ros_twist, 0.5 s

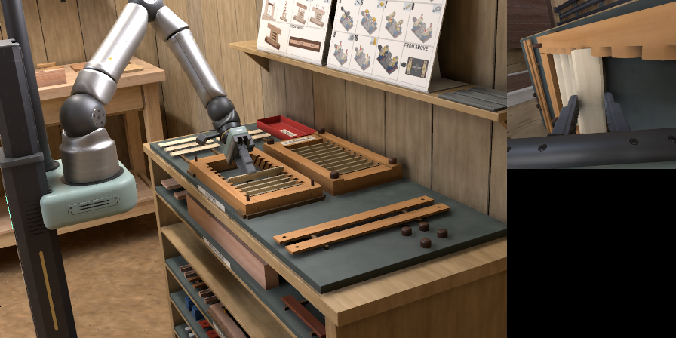R 419 -173 59, -1 -77 -64, 0 64 -77, 33. Base. Camera -215 -1687 640, 37 87 -33, 91 -42 -8

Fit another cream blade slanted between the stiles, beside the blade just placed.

twist: {linear: {x: -0.001, y: 0.012, z: -0.014}, angular: {x: 0.00, y: 0.00, z: 0.00}}
gripper: {position: 0.044}
cmd_vel: {linear: {x: 0.000, y: 0.000}, angular: {z: 0.000}}
